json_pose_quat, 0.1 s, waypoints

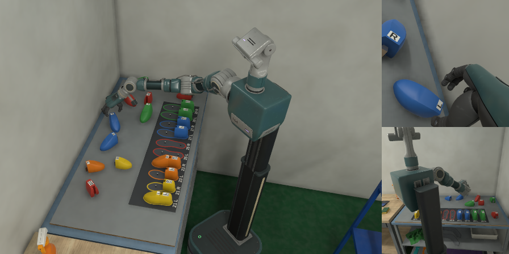R 357 -722 108, -4 -27 -96, 99 -16 0, 59, tips 15 10 124, 24 84 125, 6 83 125, -10 40 66, -21 39 60. Base. Camera 1032 780 1519, -47 -56 -68, -80 59 7
{"arm": {"position": [0.357, -0.722, 0.108], "rotation": [0.088, 0.755, 0.642, -0.105], "gripper": 0.059, "thumb": [0.015, 0.010, 0.124], "index": [0.024, 0.084, 0.125], "middle": [0.006, 0.083, 0.125], "ring": [-0.010, 0.040, 0.066], "little": [-0.021, 0.039, 0.060]}, "base": [0.000, 0.000, 0.000]}

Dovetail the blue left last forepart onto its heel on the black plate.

{"arm": {"position": [0.356, -0.728, 0.083], "thumb": [0.015, 0.009, 0.124], "index": [0.024, 0.083, 0.125], "middle": [0.006, 0.084, 0.126]}}
